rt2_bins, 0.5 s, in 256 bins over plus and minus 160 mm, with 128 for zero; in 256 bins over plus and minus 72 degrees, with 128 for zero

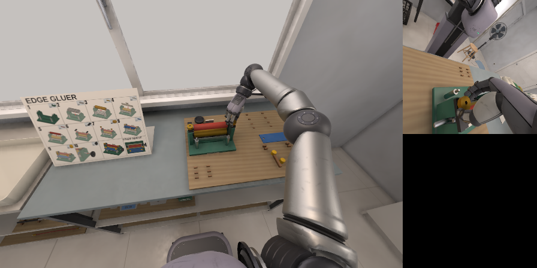R 536 -215 921, 0 1 -100, -61 79 0, 25, tips 13 21 104, 20 59 105, 5 59 105, -8 34 55. Base. Head -8 49. Camera 129 -13 1330, 65 -10 -75, -15 -99 0

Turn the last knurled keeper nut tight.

0 127 128 128 129 128 126 184 128 125 128 128 126 128 128 127 128 128 128 128 128 128 128 128 128
